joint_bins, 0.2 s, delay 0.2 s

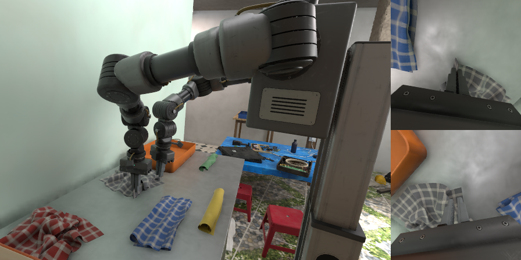R joints 79 -1 -119 75 -60 -9 94, 523 -46 51, 10 -3 -99, -95 28 -11, 9. L joints 78 6 -118 71 -58 -3 81, 534 98 38, 0 -1 -100, 97 23 0, 2. Torso joints 835. Base. Camera 34 686 452, 40 -89 -21, -90 -43 8

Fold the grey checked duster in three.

124 126 126 121 130 129 126 22 128 128 128 128 128 128 128 0 128 128 128 128
